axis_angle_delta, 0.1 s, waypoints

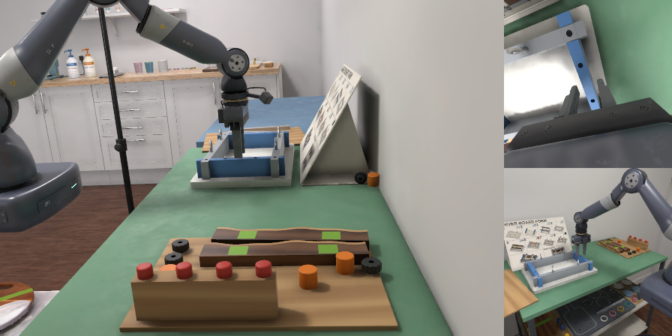R 568 221 89, 0 0 -100, -1 -100 0, 36. Base. Camera 736 -913 379, -12 95 -28, 99 10 -7

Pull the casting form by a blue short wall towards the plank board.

position: 0.0 0.0 -3.2; rotation: -0.33 0.71 0.62 0.6
base: 0.0 0.0 0.0
